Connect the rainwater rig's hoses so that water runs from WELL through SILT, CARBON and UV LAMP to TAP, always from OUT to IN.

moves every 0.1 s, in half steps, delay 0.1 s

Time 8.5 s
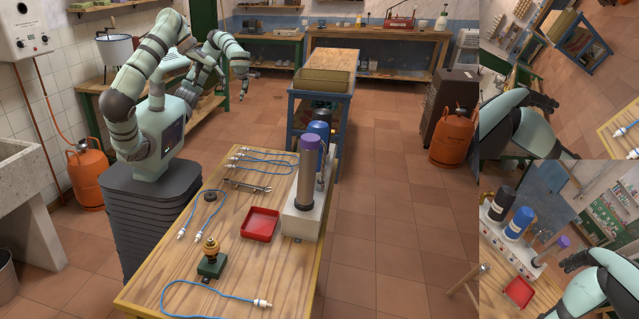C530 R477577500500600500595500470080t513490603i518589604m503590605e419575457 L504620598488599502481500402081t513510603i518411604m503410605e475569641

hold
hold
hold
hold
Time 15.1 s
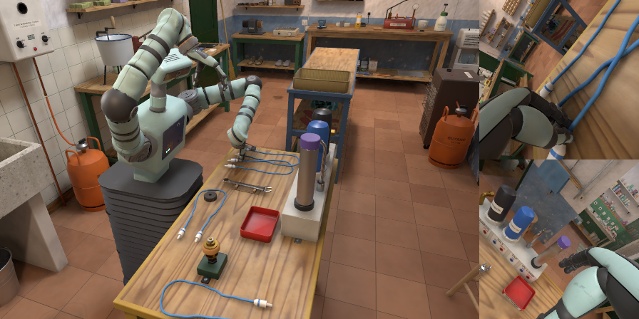C530 R477577500500600500595500470080t513490603i518589604m503590605e419575457 L500694588488599503479500402000t513469606i521455606m505457606e514617624

L502446499500486500500
L504448499501474502500
L510452497501466502500
L510458497501462502500
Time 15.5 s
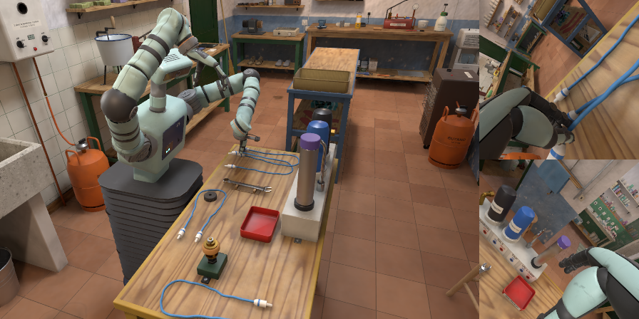C530 R477577500500600500595500470080t513490603i518589604m503590605e419575457 L501682587487599501496500400000t513469606i521455606m505457606e511609628

L508460498501462502500
L508458498501462502500
L510458499500462500500
L510460497498462501500
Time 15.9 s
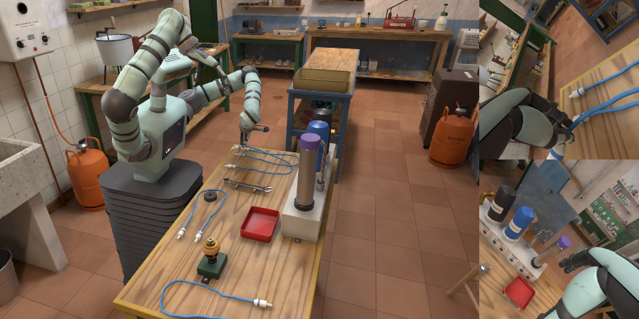C530 R477577500500600500595500470080t513490603i518589604m503590605e419575457 L504673586486599497525500403000t513469606i521455606m505457606e509607632

L510460497499462502500
L512460497501462502500
L513460496501462502500
L513462496499462502500
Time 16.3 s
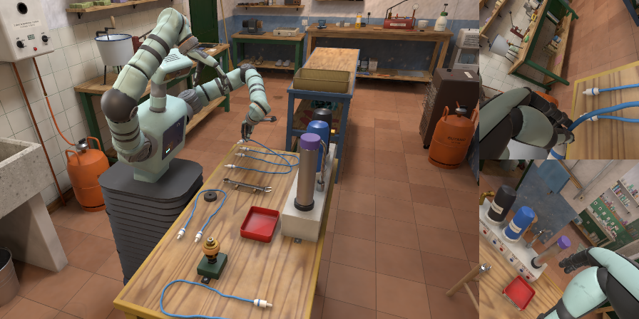C530 R477577500500600500595500470080t513490603i518589604m503590605e419575457 L507665585486599492552500415000t513469606i521455606m505457606e508606636

L513462496498462501500
L515462496500464500500
L517464495500464500500
L519466493498462501500
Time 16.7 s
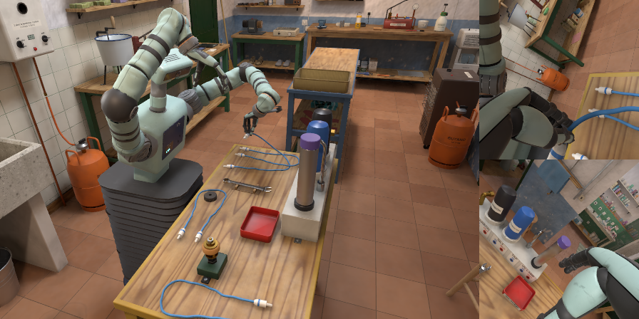C530 R477577500500600500595500470080t513490603i518589604m503590605e419575457 L511657584489599488574500433000t513469606i521455606m505457606e507605639

L523470492498462501500
L524474491498462501500
L528478488498462501500
L532482487498462501500
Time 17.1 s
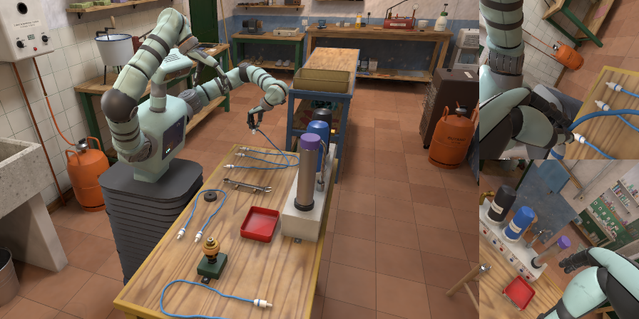C530 R477577500500600500595500470080t513490603i518589604m503590605e419575457 L517652582492598483590500457000t513469606i521455606m505457606e507607640

L534488486498462501500
L532498487498462501500
L532504487498462501500
L532510487500464500500
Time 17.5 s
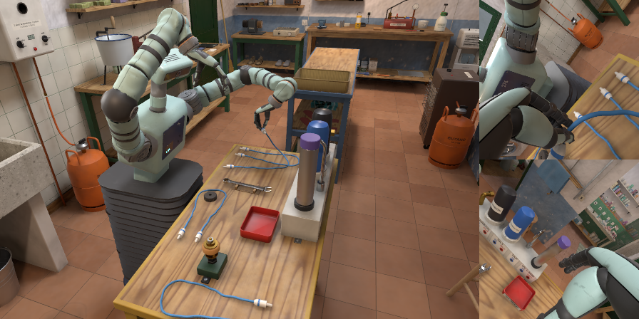C530 R477577500500600500595500470080t513490603i518589604m503590605e419575457 L525651579496598480599501485000t513469606i521455606m505457606e508610640

L528516488499464498500
L526520489498462499500
L523524492498462499500
L519528493498462499500
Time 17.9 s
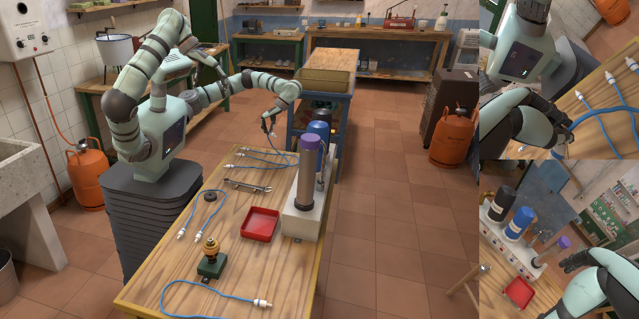C530 R477577500500600500595500470080t513490603i518589604m503590605e419575457 L532656576502598480599500514000t513469606i521455606m505457606e509616642

L517532493498462499500
L515532494498462499500
L513532494498462499500
L511534495498462499500
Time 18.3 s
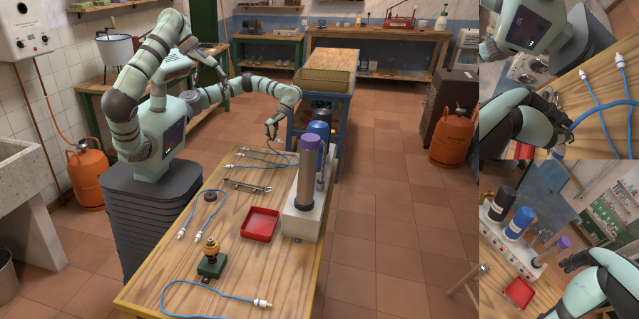C530 R477577500500600500595500470080t513490603i518589604m503590605e419575457 L536664575509598480591500542000t512469606i521455606m505457606e509621647

L509534495498462499500
L510536497499462498500
L511536495498464499500
L517540493498466499500
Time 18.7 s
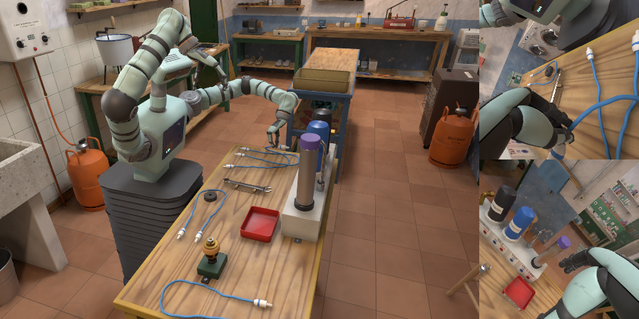C530 R477577500500600500595500470080t513490603i518589604m503590605e419575457 L539672574515597482575500566000t512469606i521455606m505457606e507626652

L532558487499478498500
L545574483
L541562484
L528538488
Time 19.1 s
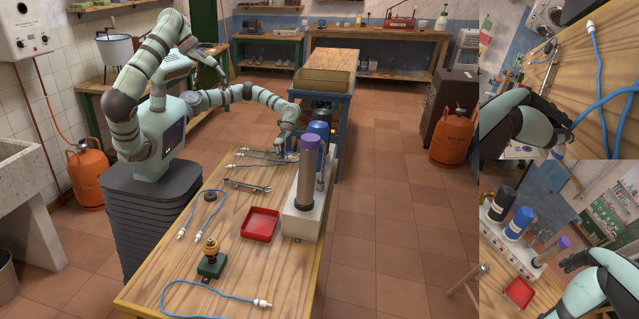C530 R477577500500600500595500470080t513490603i518589604m503590605e419575457 L548686571517597484568500573000t512469606i521455606m505457606e510634647

L513514494
hold
hold
hold
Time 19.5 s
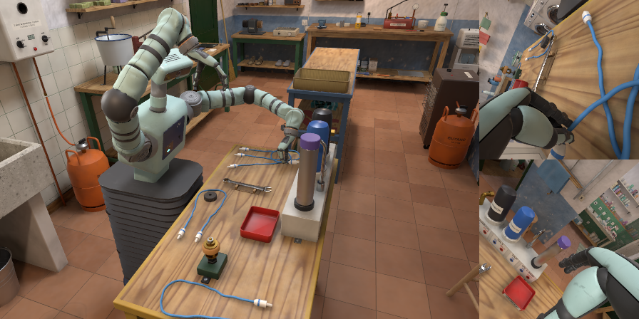C530 R477577500500600500595500470080t513490603i518589604m503590605e419575457 L550689570518597483569500573000t512469606i521455606m505457606e511635645

L498498499
L499498498
L508500498
L516504498
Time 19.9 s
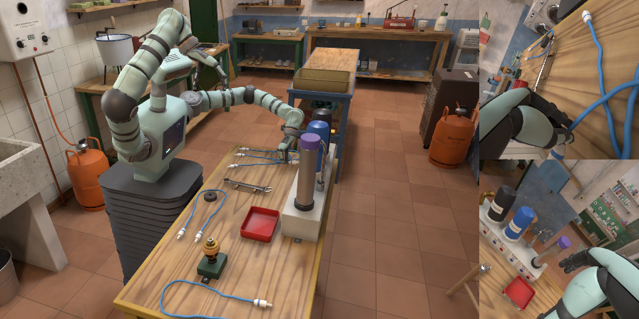C530 R477577500500600500595500470080t513490603i518589604m503590605e419575457 L551689570518597484569500573000t512469606i521455606m505457606e511635644

L516502498
L512498497
L509492495
L509488495
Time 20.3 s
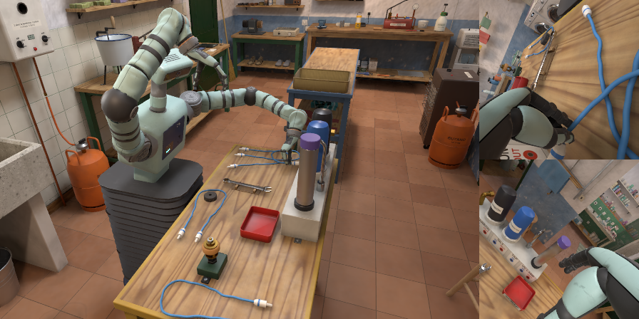C530 R477577500500600500595500470080t513490603i518589604m503590605e419575457 L554690569517597483569500573000t512469606i521455606m505457606e512636641

L511486495
L513486494
L517490493
L517496493
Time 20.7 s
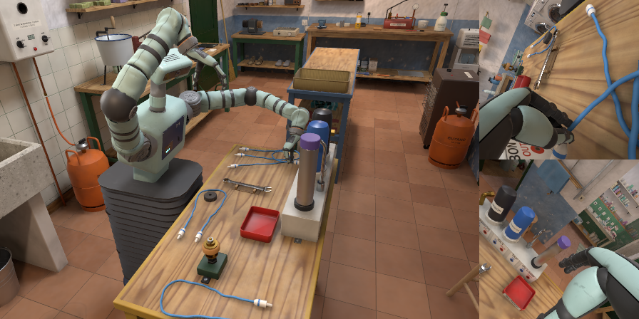C530 R477577501500600500595500470080t513490603i518589604m503590605e419575457 L556687568517597483569500573000t512469606i521455606m505457606e513635639

L517498495
L519498495
L523498493
L524500491
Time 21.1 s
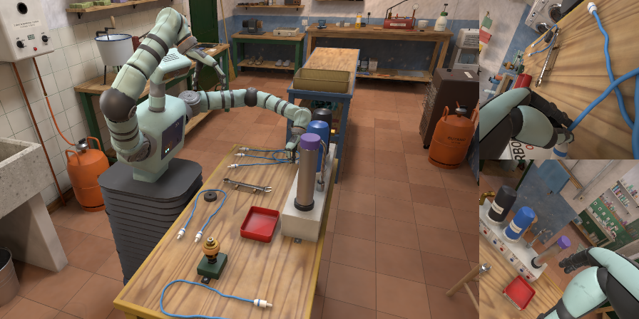C530 R476577501500600500595500470080t513490603i518589604m503590605e420575457 L558687568516597484569501573000t513468605i521454606m506456606e514636634

L521498492
L517500493
L509500495
L498500499
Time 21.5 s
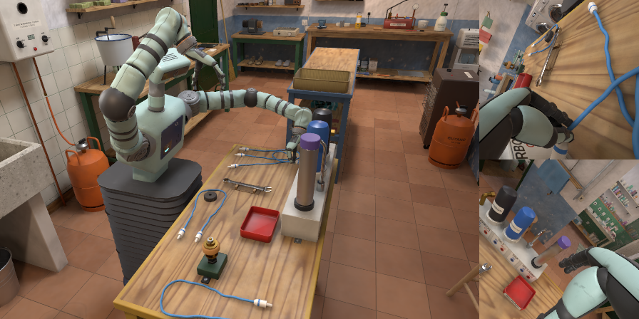C530 R476577501500600500595500470080t513490603i518589604m503590605e420575457 L558687568517597484569500573000t513468605i522454607m506456606e514636634

L492500500
L490498503
L494496500
L501498498
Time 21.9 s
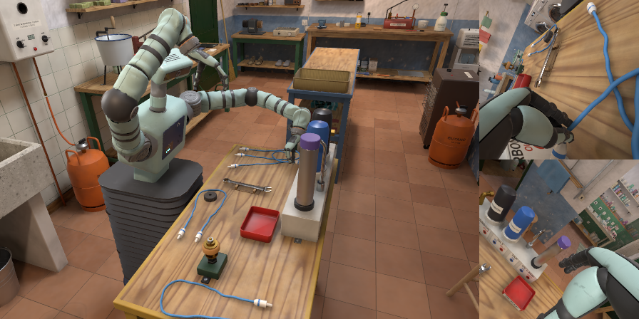C530 R477577500500600500595500469080t513490603i518589604m503590605e420575457 L557687568518597484569500573000t512468605i521454606m506456606e513635637

hold
L501498498
L501498498
hold
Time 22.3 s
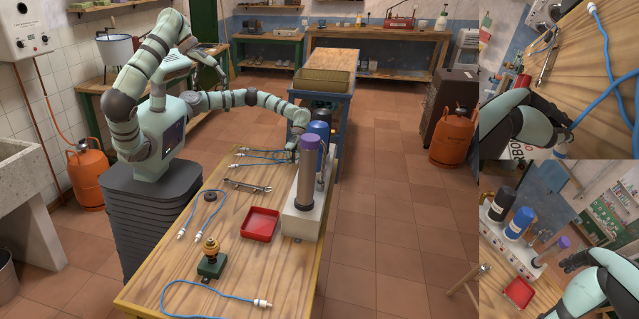C530 R477577500500600500595500470080t513490603i518589604m503590605e419575457 L557687568517597484569500573000t512468605i521454606m506456606e513635637

Lt507457472m497522485
L499498498t505467482i495516492m498515490
L498498499t502490495i498501498m500499497
Lt500508499i499490499m500488499
L498494499t500511499i499489499m500487499
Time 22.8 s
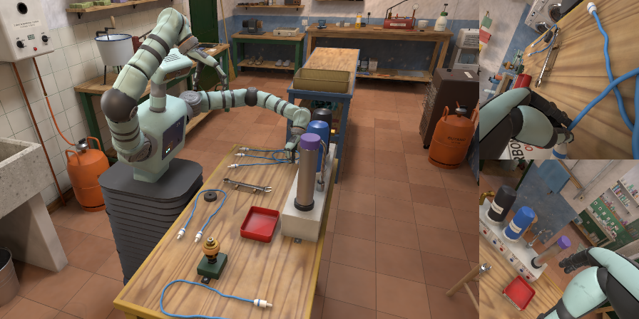C530 R477577500500600500595500470080t513490603i518589604m503590605e419575457 L557687568517597484569500573001t512468605i521453606m506456606e513635637

L494474500t500512499i499490498m499487500
L488454503500502500500t500508500i500495500m500495501
L481452505501514502500t500502500i500499500m500499500
L475458507501528502500m500501500
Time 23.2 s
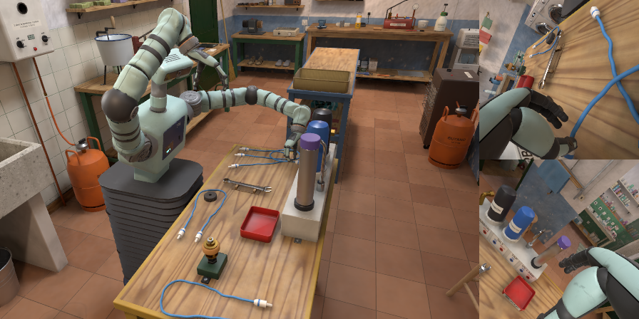C530 R477577500500600500595500470080t513490603i518589604m503590605e419575457 L557683568518597483569500572024t513479604i520442605m505442605e513633638

L473468508502536501500
L471476506502538501500i500501500
L468482505502536501500
L466486505502536501500
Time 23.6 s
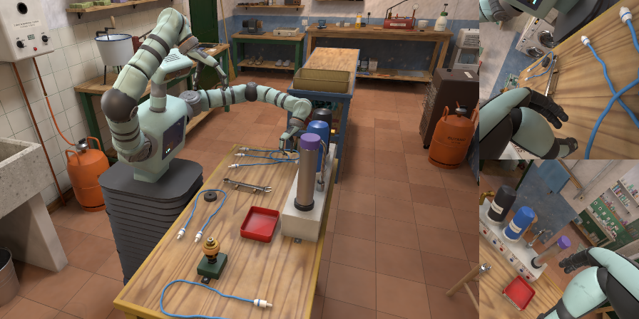C530 R477577500500600500595500470080t513490603i518589604m503590605e419575457 L550675570511597480586500550023t513478604i520443605m505443605e513627636

L465488508502538501500
L465490508502536501500
L464492506502536501500
L464494506502538501500
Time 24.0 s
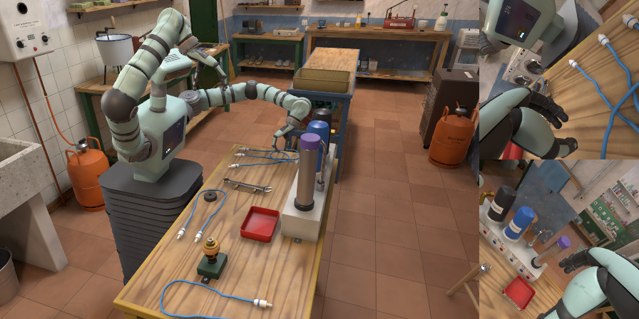C530 R477577500500600500595500470080t513490603i518589604m503590605e419575457 L543674571505598480597500525023t513478604i520444605m505443605e514624634

L464494506502538499500
L464494506502536499500
L464496506502536501500
L464496506502536501500
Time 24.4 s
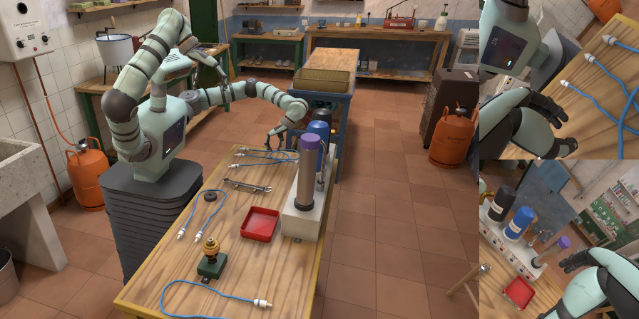C530 R477577500500600500595500470080t513490603i518589604m503590605e419575457 L535673572499598480600500496023t513478604i520444605m505443605e513621632

L464496506504536499500
L464496506504538499500
L464498506502538499500
L464496506502536499500
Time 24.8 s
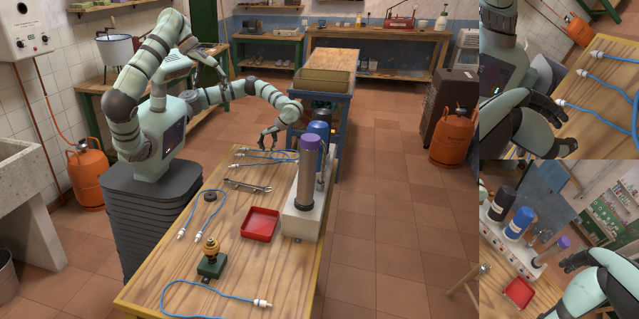C530 R477577500500600500595500470080t513490603i518589604m503590605e419575457 L529673573495598483596500472023t513478604i520444605m505443605e513619630

L465498508502536499500
L464498506502536499500
L464500506502538499500
L464500506502538499500
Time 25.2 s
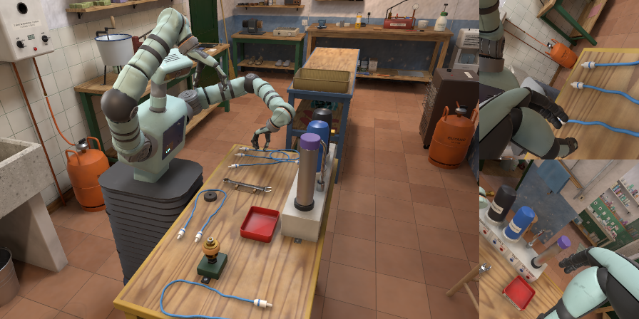C530 R477577500500600500595500470080t513490603i518589604m503590605e419575457 L520673574491599487582500443023t513478604i520444605m505443605e513615628

L464502506502536499500
L464502506501536498500
L464504506501536498500
L466504505501536498500
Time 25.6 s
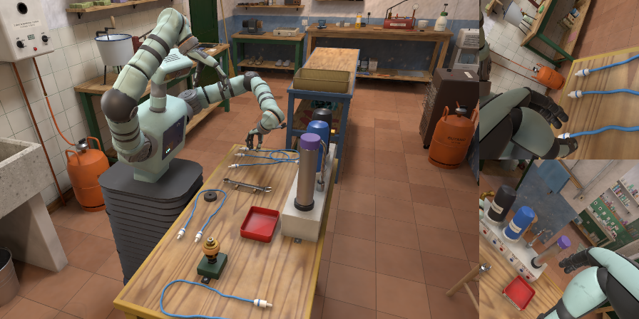C530 R477577500500600500595500470080t513490603i518589604m503590605e419575457 L513674575489599491563500422023t513478604i520444605m505443605e512612626

L466508505502536499500
L466510505502536499500
L466510505501536498500
L469512507499534498500
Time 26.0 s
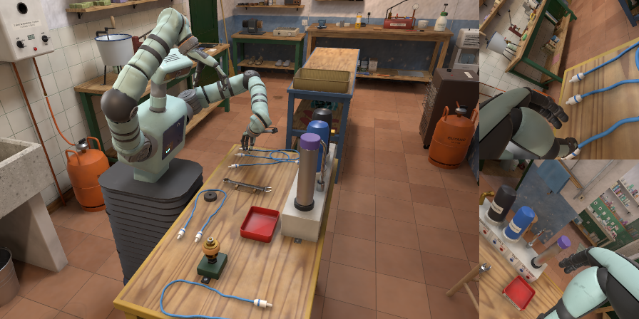C530 R477577500500600500595500470080t513490603i518589604m503590605e419575457 L506676576488599495542500409023t513478604i520444605m505443605e512610624

L469516507500522500500
L471516506500510500500
L481510505
hold
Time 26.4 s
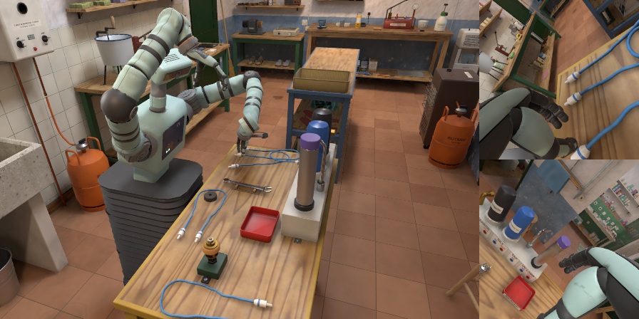C530 R477577500500600500595500470080t513490603i518589604m503590605e419575457 L499680577489599497525500403023t513478604i520444605m505443605e513611622

hold
hold
L501514498
L504534493
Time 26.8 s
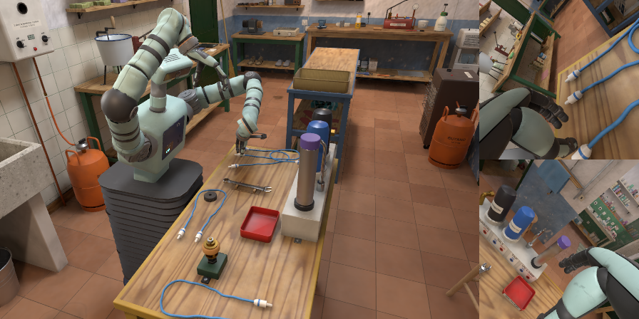C530 R477577500500600500595500470080t513490603i518589604m503590605e419575457 L499682577489599497525500403023t513478604i520444605m505443605e513612621

L504552493
L503560495500502500500
L499546498
L498526501
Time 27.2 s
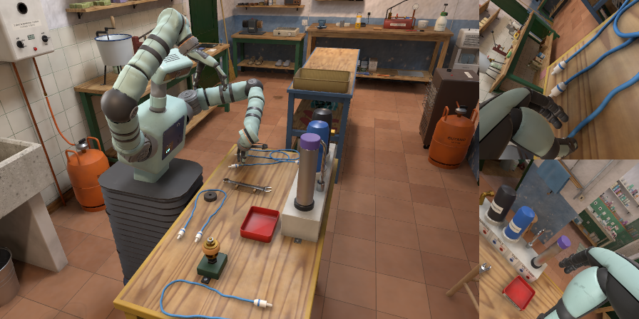C530 R477577500500600500595500470080t513490603i518589604m503590605e419575457 L500694575488599497525500403023t513478604i520444605m505443605e515620618

L499510502
hold
Lt500498500i500502500m500502500
Lt500496500i500504500m500505500
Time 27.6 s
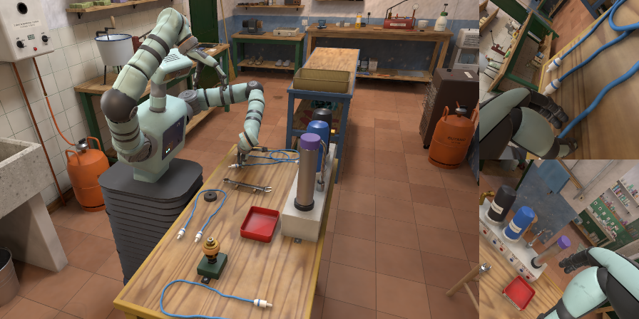C530 R477577500500600500595500470080t513490603i518589604m503590605e419575457 L500695575488599497525500403022t513478604i520444605m505443605e515621618

hold
Lt500496500i500505500m500505500
Lt500497500i500505500m500505500
Lt500497500i500505500m500505500
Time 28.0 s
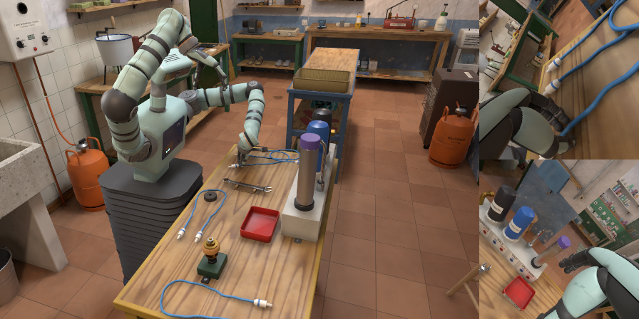C530 R477577500500600500595500470080t513490603i518589604m503590605e419575457 L500695575488599497525500403013t513474604i520448605m505448605e515621618

Lt500497500i500505500m500505500
Lt500496500i500505500m500505500
Lt500496500i500505500m500505500
L498500501t500496500i500506500m500505500
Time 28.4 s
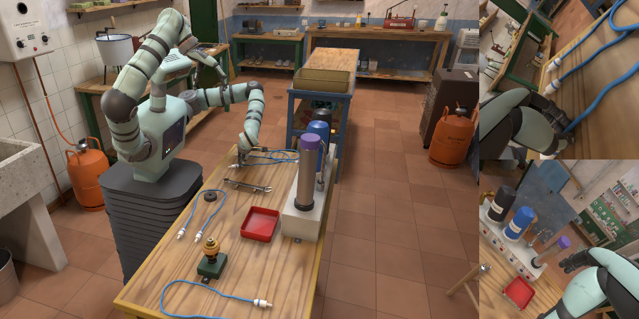C530 R477577500500600500595500470080t513490603i518589604m503590605e419575457 L500695575488599497525500403005t513471605i520453606m505454606e515621618

Lt500495500i500506499m500506500
L498500501t500493499i500507498m500507499
Lt500489497i498507498m499505497
Lt502473488i495514494m498513492
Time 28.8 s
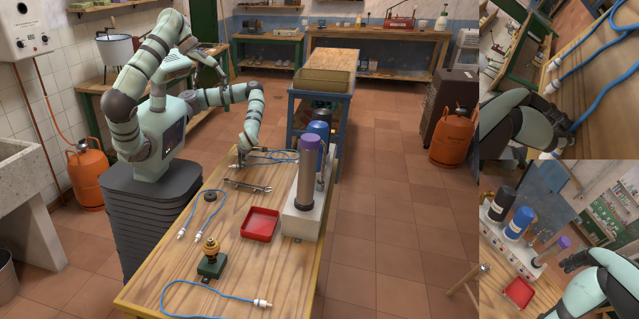C530 R477577500500600500595500470080t513490603i518589604m503590605e419575457 L500695575488599497525500403003t513472606i521456606m506457607e515621618

Lt505460478i492520490m497519487
Lt506457473i492523487m497521485
hold
hold
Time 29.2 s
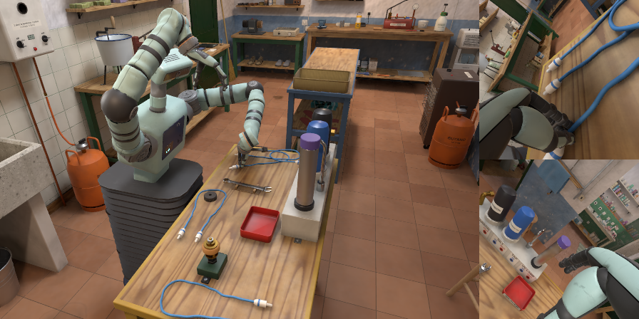C530 R477577500500600500595500470080t513490603i518589604m503590605e419575457 L500695575488599497525500403001t513471605i521457606m506457606e515621618

Lt506457473
hold
Lm496522485
hold
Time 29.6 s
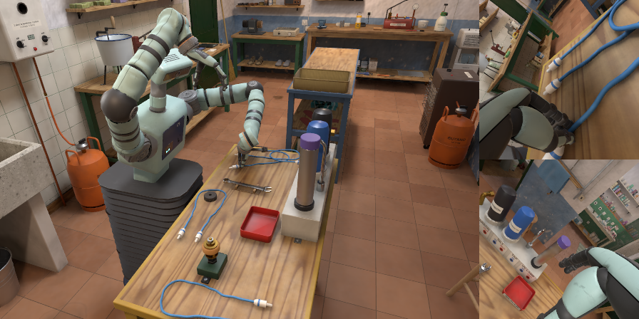C530 R477577500500600500595500470080t513490603i518589604m503590605e419575457 L500695575488599497525500403001t513471605i521457606m506457606e515621618

hold
hold
L500476500
L502454499500496500500
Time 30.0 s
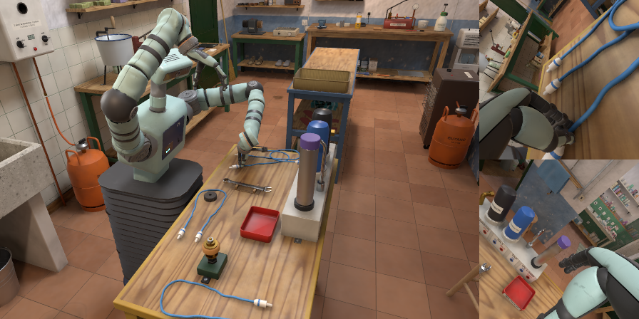C530 R477577500500600500595500470080t513490603i518589604m503590605e419575457 L501693575488599497525500403001t513471605i521457606m506457607e515620618

L503446495500484500500
L506446490499472502500t505462479i492520490m497519487
L509452489499466502500t503468485i494517492m497516490
L513458488499464502500t502476491i495513495m498512493
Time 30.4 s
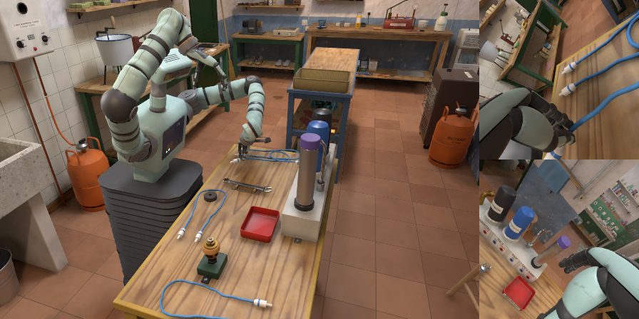C530 R477577500500600500595500470080t513490603i518589604m503590605e419575457 L502682573488599494542500409001t513471605i521457606m506457607e514615621

L513462486501464502500t503471488i495515494m498514492
L512462484500462500500t504468485i495518492m498516491
L514464482498462501500t505464481i496521490m498517489
L515466481499464502500t506461478i495522489m498519487
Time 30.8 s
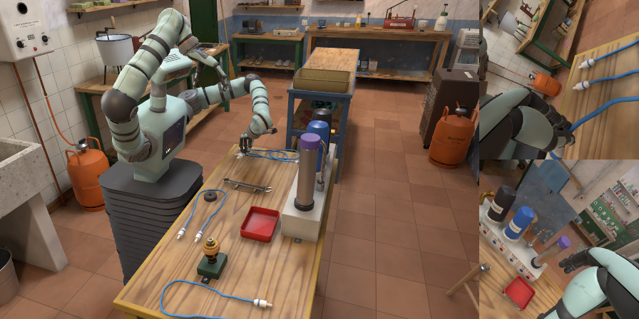C530 R477577500500600500595500470080t513490603i518589604m503590605e419575457 L506674569489599490566500425001t513471606i519457606m505457607e513615623

L517468479499464502500t506457474i493523488m497521485
L518472476498462501500t506456472i492523487m496522484
L518476474498462501500
L519478472498462501500
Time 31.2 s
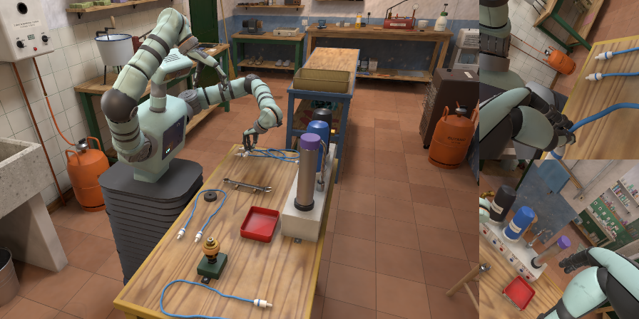C530 R477577500500600500595500470080t513490603i518589604m503590605e419575457 L510669564491599487584500446001t514471605i521457606m506458607e514616624

L520482469498462501500
L520486469498464501500i491524487
L520488469498464501500
L522490469496462499500
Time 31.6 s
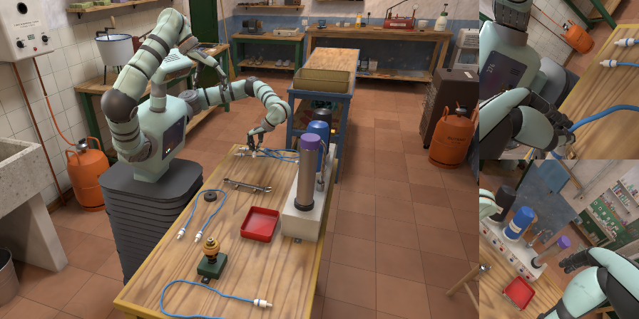C530 R477577500500600500595500470080t513490603i518589604m503590605e419575457 L516666557495599484596501472001t514471605i521457606m506457607e514619622

L522494467496462499500
L520498467498462501500
L520498467498464499500t505459476i492522489m496521486
L520500467498464499500t505460477i492521489
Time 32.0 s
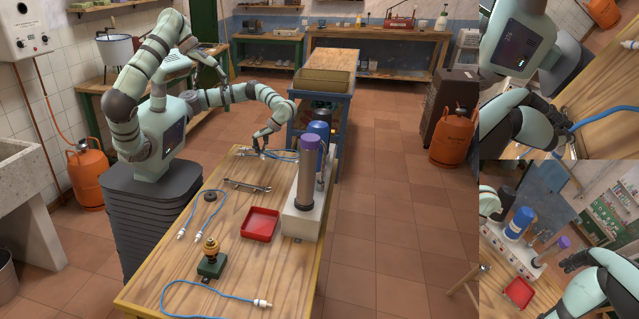C530 R477577500500600500595500470080t513490603i518589604m503590605e419575457 L521665550499598481600501497001t514471605i521457606m506457607e515621621

L520502467498462499500t505459476
L519504465498462499500t506456472i491523487m496523484
L517508466498462499500
L515512467496462499500
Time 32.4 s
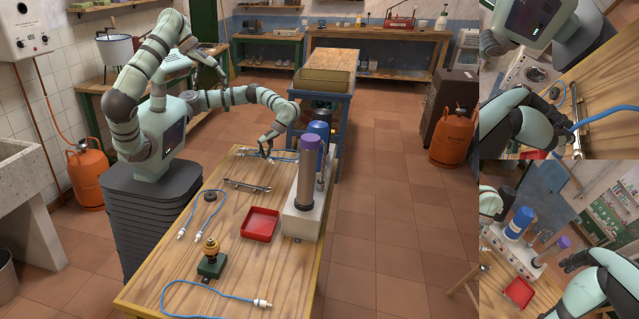C530 R477577500500600500595500470080t513490603i518589604m503590605e419575457 L527667542506598481596500529001t514471605i521457606m506457607e516626619

L514516469496464499500
L510518470498464499500
L507524473498462499500
L506528476497462497500
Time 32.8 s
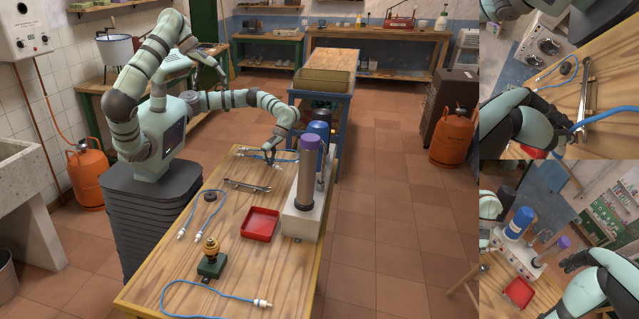C530 R477577500500600500595500470080t513490603i518589604m503590605e419575457 L530672535512598482584500555001t514471605i521457606m506457607e516631619

L506530477497462497500
L504532478498464499500
L509540479499466498500
L511546480499470498500
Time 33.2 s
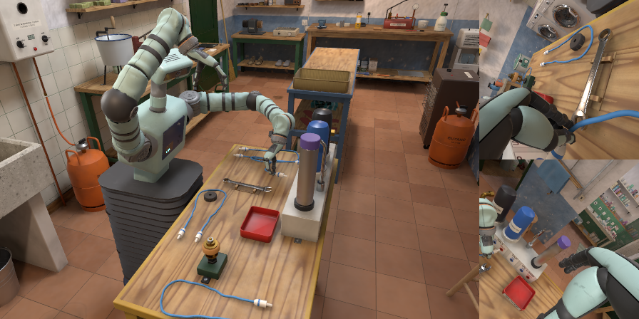C530 R477577500500600500595500470080t513490603i518589604m503590605e419575457 L532679530517597484568500573001t514471605i521457606m506457607e516634620

L513544486498482499500
L512536492
L506520498500498500500t505459476i491522489m496521486
L500504500t506456472i491523487m496523484
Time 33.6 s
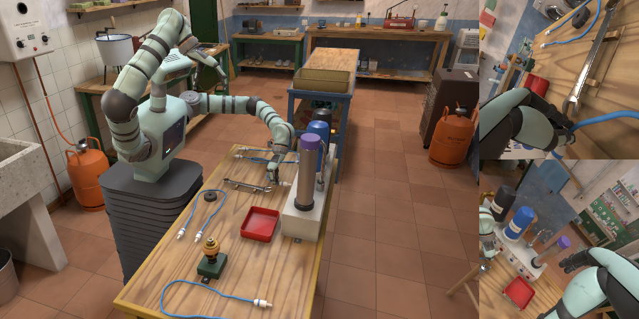C530 R477577500500600500595500470080t513490603i518589604m503590605e419575457 L535689528519597486559500581001t514471605i521457606m506457607e516640619

Lt505458475i491522488m496522485
Lt504464481i493518491m497518488
Lt502471487i494515493m497515491
Lt502475490i495513494m498513492
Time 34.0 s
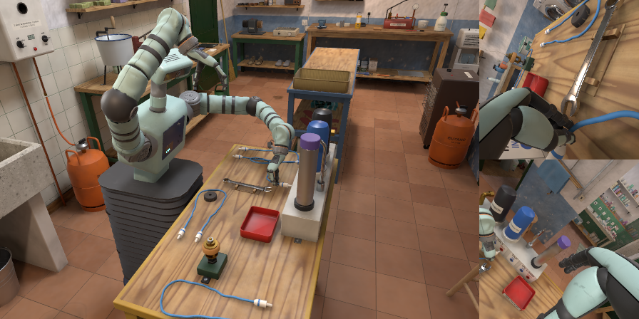C530 R477577500500600500595500470080t513490603i518589604m503590605e419575457 L535689528519597486559500581001t514471605i521457606m506457607e516640619

hold
hold
hold
Lm499513493
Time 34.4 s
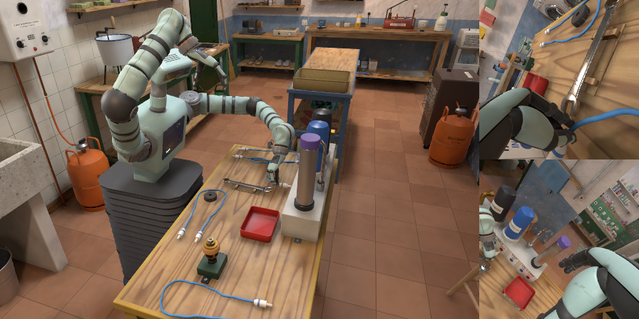C530 R477577500500600500595500470080t513490603i518589604m503590605e419575457 L535689528519597486559500581001t515471606i523457606m505458607e516640619

hold
L502494501
L513490503
L518490503
